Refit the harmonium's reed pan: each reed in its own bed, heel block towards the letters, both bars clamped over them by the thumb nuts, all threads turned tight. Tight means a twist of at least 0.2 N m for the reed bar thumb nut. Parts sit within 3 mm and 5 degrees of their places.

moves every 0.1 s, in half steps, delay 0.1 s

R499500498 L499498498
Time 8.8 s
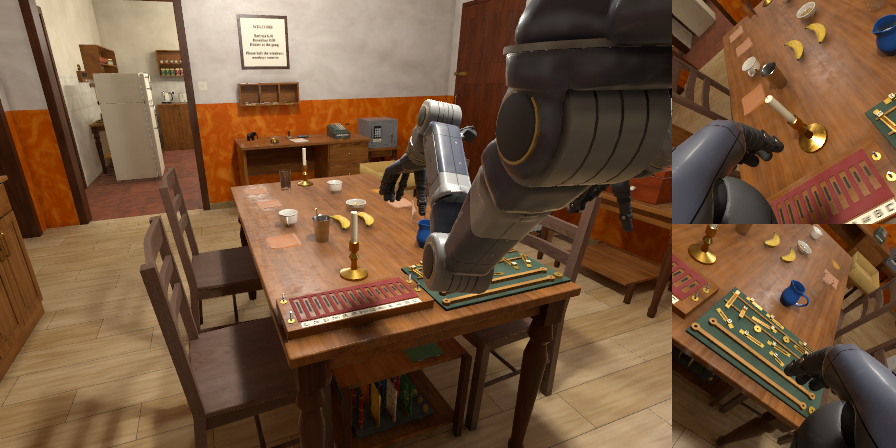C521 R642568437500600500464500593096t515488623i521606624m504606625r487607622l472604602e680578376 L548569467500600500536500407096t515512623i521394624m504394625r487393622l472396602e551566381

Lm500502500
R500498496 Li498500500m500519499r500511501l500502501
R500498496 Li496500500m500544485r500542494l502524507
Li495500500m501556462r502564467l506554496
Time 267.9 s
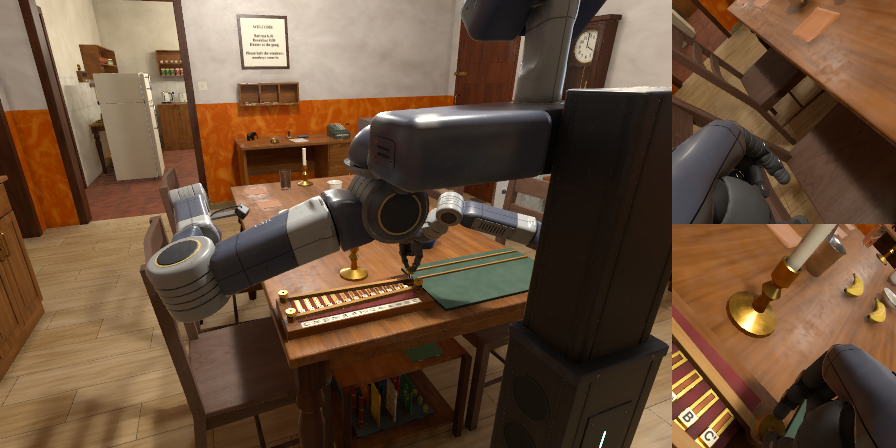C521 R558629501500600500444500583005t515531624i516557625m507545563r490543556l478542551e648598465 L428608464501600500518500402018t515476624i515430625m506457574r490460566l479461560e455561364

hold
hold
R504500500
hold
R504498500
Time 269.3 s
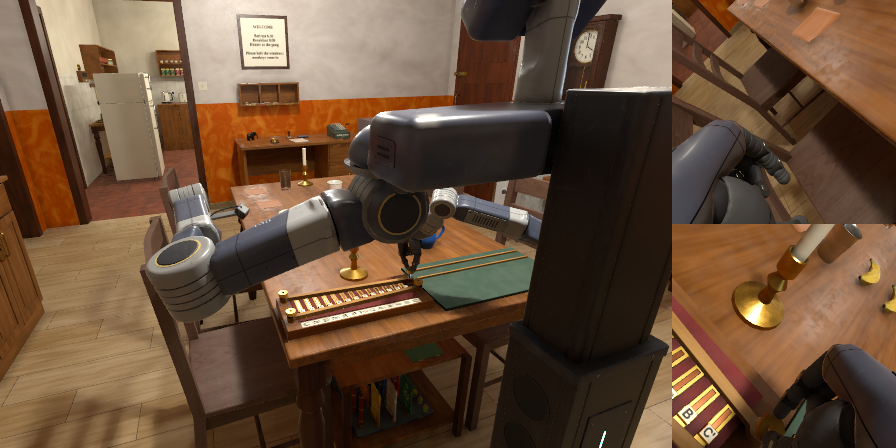C521 R558629502506599489445512582005t515531624i516558625m507545563r490543556l478542551e645595469 L428608464501600500518500402018t515476624i515430625m506457574r490460566l479461560e455561364

R500498504483500491500
R500498504483500491500
R497500504483500491500
R497500504483500491500
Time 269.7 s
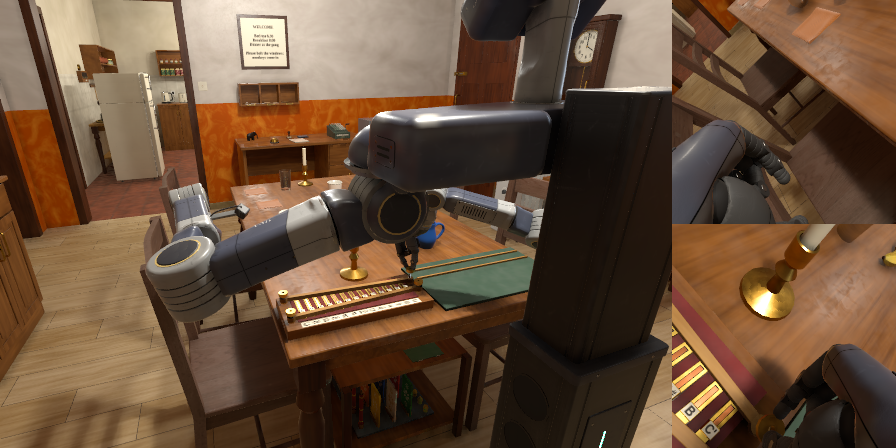C521 R558629502514596476446527580005t515531624i516558625m507545563r490543556l478542551e640592475 L428608464501600500518500402018t515476624i515430625m506457574r490460566l479461560e455561364

R499498503486500492500
R501498502492500493500
R502500499496500497500
hold
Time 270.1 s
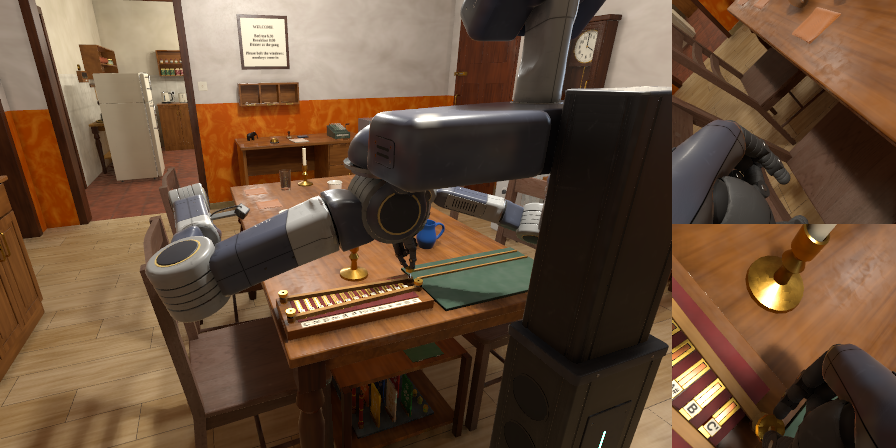C521 R557629503520593468448538577005t515531624i516558625m507545563r490543556l478542551e635589479 L428608464501600500518500402018t515476624i515430625m506457574r490460566l479461560e455561364

hold
hold
R504502500504500503500
R507504501507500505500
R504506500507500505500
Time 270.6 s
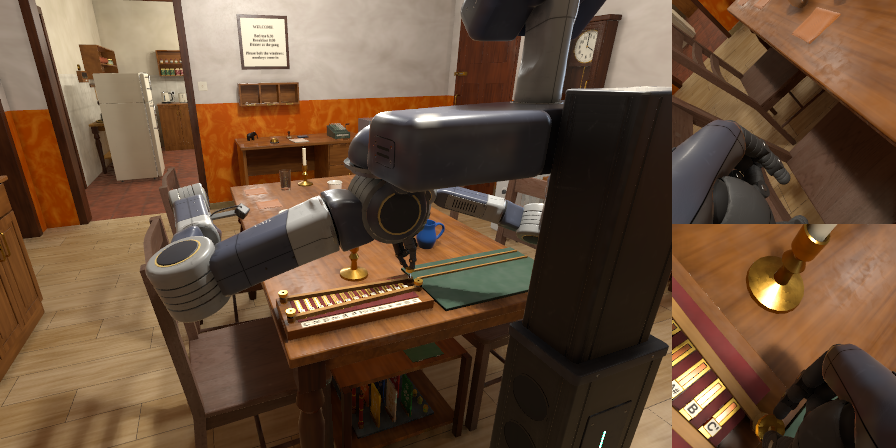C521 R557630503518594470448535578005t515531624i516558625m507545563r490543556l478542551e637590478 L428608464501600500518500402018t515476624i515430625m506457574r490460566l479461560e455561364

R503506498505500504500
R502506499e506500499
R502508499
R504508500
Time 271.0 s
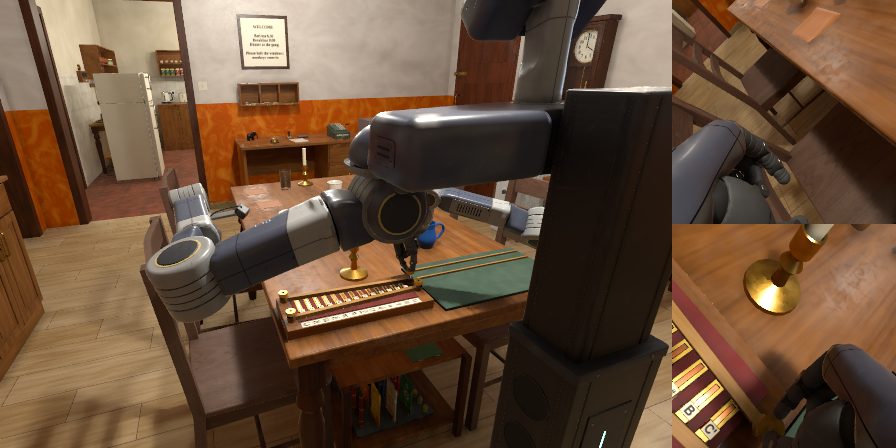C521 R558632503516595472447532578005t515531624i516558625m507545563r490543556l478542551e638591477 L428608464501600500518500402018t515476624i515430625m506457574r490460566l479461560e455561364

R503506498
R502506499
R502504499
R503502498
